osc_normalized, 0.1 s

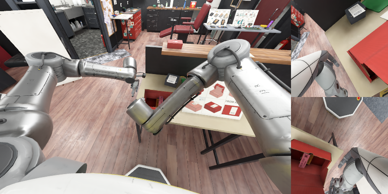R 489 104 197, 96 4 -29, -29 34 -89, 22, tips 14 24 134, 17 77 136, 7 47 80, -11 44 71. L 622 181 136, -40 3 -92, -92 -2 40, 52, tips 11 -4 134, 16 -97 135, 7 -47 80, -11 -43 71. Base. Head 10 48. Camera 134 16 658, 66 12 -75, 17 -98 0

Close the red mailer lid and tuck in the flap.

[0.024, -0.001, 0.043, -0.041, 0.027, 0.039, 0.58, 0.000, 0.000, 0.000, 0.000, 0.000, 0.000, 0.000, 0.000, 0.000, 0.000, 0.000, 0.000, 0.047, -0.022, 0.016, -0.056, 0.079, 0.077, 0.00, 0.000, 0.000, 0.000, 0.000, 0.000, 0.000, 0.000, 0.000, 0.000, 0.000, 0.000, 0.000, 0.000, 0.000, 0.000, 0.000, 0.000]
